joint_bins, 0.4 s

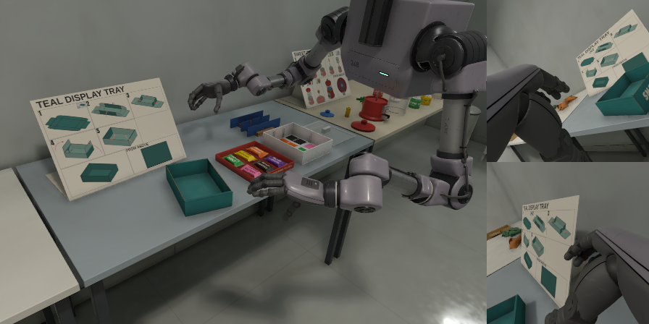R joints -22 47 125 10 -32 99, 483 -350 942, 56 61 -57, 78 -62 10, 80, tips 14 0 124, 25 94 126, 5 94 125, -15 94 122, -38 93 107. L joints -7 16 122 62 -46 -40, 498 178 884, 51 -43 -74, -57 48 -67, 96, tips 15 12 123, 26 -106 124, 5 -106 125, -16 -106 122, -40 -102 103. Torso joints 408. Base. Camera 882 762 1378, -40 -77 -49, -90 43 6

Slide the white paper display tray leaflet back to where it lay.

done
